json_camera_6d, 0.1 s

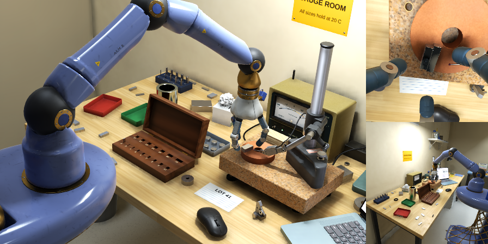R 177 57 1560, -3 88 47, 40 44 -80, 59, tips 0 -34 147, 42 15 148, -29 17 147. Base. Camera 942, 3 -87 -48
{"arm": {"position": [0.177, 0.057, 1.560], "rotation": [0.914, -0.169, 0.368, 0.404, 0.443, -0.800], "gripper": 0.059, "thumb": [0.000, -0.034, 0.147], "index": [0.042, 0.015, 0.148], "middle": [-0.029, 0.017, 0.147]}, "base": [0.000, 0.000, 0.000]}

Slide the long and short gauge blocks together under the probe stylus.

{"arm": {"position": [0.181, 0.045, 1.562], "rotation": [0.815, -0.253, 0.521, 0.578, 0.407, -0.707], "gripper": 0.056, "thumb": [0.000, -0.034, 0.147], "index": [0.034, 0.015, 0.147], "middle": [-0.029, 0.016, 0.146]}, "base": [0.000, 0.000, 0.000]}
